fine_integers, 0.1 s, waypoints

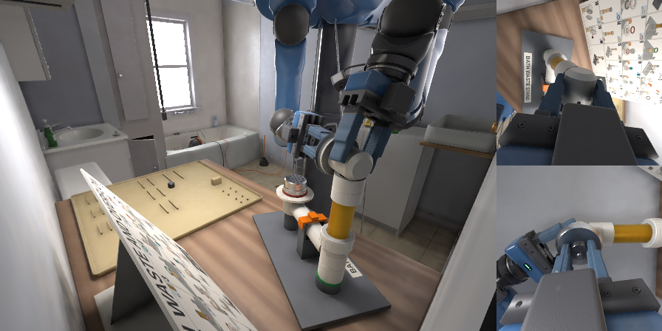R 520 -208 1127, 97 23 0, 4 -17 -98, 26. L 583 -191 1132, 27 -35 -90, 22 -89 41, 46. Base. Camera 925 -355 1268, -92 0 -39, 0 100 -1
52022,-20820,112667,-14222,9361,-11693,2630,58304,-19072,113169,27012,3816,3209,4632,0,0,0

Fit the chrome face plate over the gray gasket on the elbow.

53033,-20704,112632,-14224,9407,-11706,0,57353,-19411,113114,26980,3610,3071,3646,20,31,5
